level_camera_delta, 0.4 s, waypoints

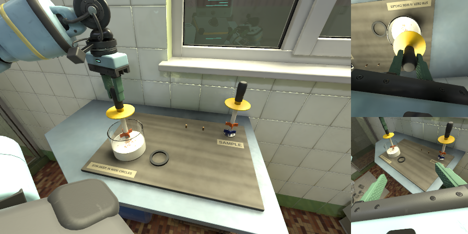R 230 143 90, -53 40 75, 80 -5 60, 110. L -181 204 405, 1 100 0, -86 1 51, 28. Base. Camera 431, 0 58 82, 100 0 0

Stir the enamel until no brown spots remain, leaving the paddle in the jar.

R500500500 L530500479500500500490 B500500500
